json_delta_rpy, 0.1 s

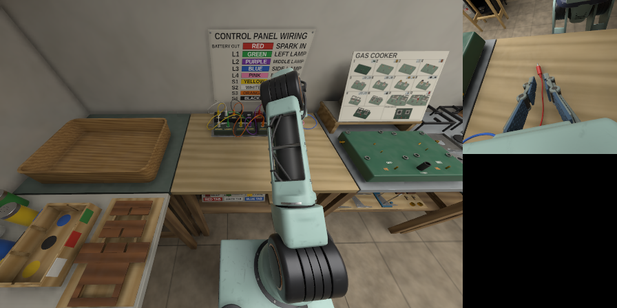R 483 -175 50, -64 -20 -74, -29 96 0, 21. Base. Camera -2 134 565, 65 0 -76, -1 -100 0

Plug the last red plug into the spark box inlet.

{"arm": {"position": {"x": -11.1, "y": -3.4, "z": -4.6}, "rotation": {"roll": 0.0, "pitch": 0.1, "yaw": 0.4}}}
